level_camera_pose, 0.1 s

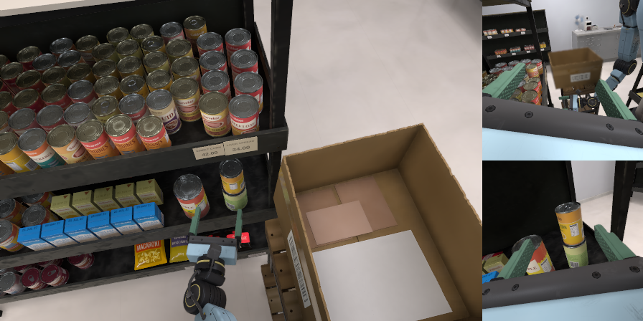R -106 777 322, 9 11 99, 100 0 -9, 95. L -441 357 255, 100 7 3, 1 31 -95, 110. Camera 1675, -5 85 52, 100 6 0
R473694330509511599600500491095 L390589314600507503501531405110

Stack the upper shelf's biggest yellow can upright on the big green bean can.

done
